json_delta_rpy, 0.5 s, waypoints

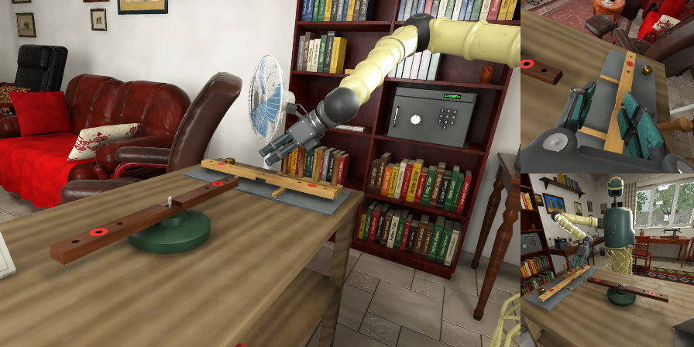R 785 -7 902, 74 9 -67, 12 -99 0, 48. Base. Camera 349 792 1124, 49 -82 -30, -85 -53 7

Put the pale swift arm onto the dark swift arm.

{"arm": {"position": {"x": -4.7, "y": -48.8, "z": -38.5}, "rotation": {"roll": -0.2, "pitch": -0.2, "yaw": -4.1}}, "base": {"forward": -0.2, "left": 0.2, "turn_left": 0.0}}
